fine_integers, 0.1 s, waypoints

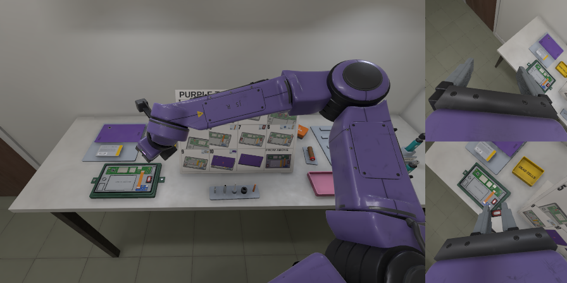R 525 -36 183, 50 25 -83, 45 -89 1, 25. L 460 410 353, 62 16 -77, 24 -97 0, 94. Base. Head -26 46. Camera 123 -35 602, 63 -30 -72, -43 -90 0
52454,-3617,18312,-28100,-6768,-8533,2498,46025,41005,35271,-28527,-3521,-10323,9400,0,0,0,-4492,7990

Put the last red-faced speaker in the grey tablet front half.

54645,1807,16794,-26758,-9346,-8220,2199,46037,41023,35257,-28509,-3511,-10377,9400,23,2,-1,-4363,7969
